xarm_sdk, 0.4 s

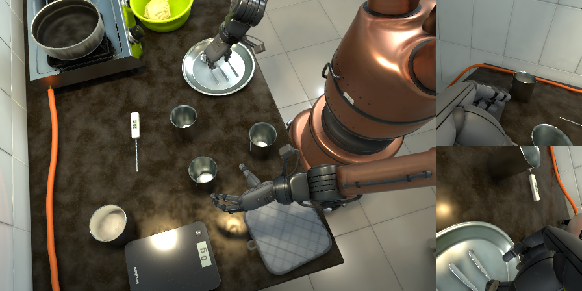R 558 -132 96, -15 -29 -94, 96 18 -21, 17, tips 13 18 104, 13 61 105, 5 36 61, -9 35 54. L 650 264 166, 46 -73 -50, -84 -54 0, 81, tips 13 10 103, 18 -87 105, 3 -90 106, -11 -90 102. Camera 712 491 872, -8 -42 -91, -96 28 -4
right.set_servo_cartesian([558.1, -132.2, 95.8, -167.2, 14.6, 104.1])
right.set_gripper_position(184)
right.move_thumb(12.8, 18.3, 104.5)
right.move_index(13.0, 60.6, 105.3)
right.move_middle(5.3, 36.1, 60.8)
right.move_ring(-8.5, 34.5, 54.0)
left.set_servo_cartesian([650.3, 264.4, 166.3, 179.5, -60.2, -57.1])
left.set_gripper_position(850)
left.move_thumb(13.0, 10.3, 103.3)
left.move_index(17.8, -87.5, 104.8)
left.move_middle(2.8, -89.7, 105.5)
left.move_ring(-11.0, -90.0, 101.8)

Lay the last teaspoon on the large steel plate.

right.set_servo_cartesian([537.6, -133.8, 135.3, -167.0, 14.6, 104.1])
right.move_thumb(12.7, 18.5, 104.5)
right.move_index(13.1, 61.2, 105.1)
right.move_middle(5.0, 35.7, 62.2)
right.move_ring(-8.5, 34.2, 55.2)
left.set_servo_cartesian([650.2, 264.5, 166.3, 179.5, -60.2, -57.1])
left.move_thumb(13.0, 10.3, 102.7)
left.move_index(17.8, -88.5, 104.4)
left.move_middle(2.9, -89.9, 105.5)
left.move_ring(-11.0, -90.0, 101.7)
